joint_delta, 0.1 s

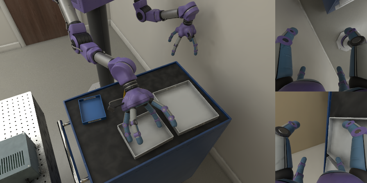R joints 48 15 59 15 -60 -106, 928 -488 1051, 80 -27 -53, -13 79 -60, 186, tips 0 -103 179, 103 0 179, 0 103 179, -103 0 179. L joints 27 0 92 106 164 -164, 604 258 891, 0 0 -100, 0 -100 0, 195, tips 0 110 179, 110 0 179, 0 -110 179, -110 0 179. Camera 1148 -818 1756, -43 48 -76, 73 68 2

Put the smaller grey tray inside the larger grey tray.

R498500497497506499501t500500500i500500500m500500500r500500500
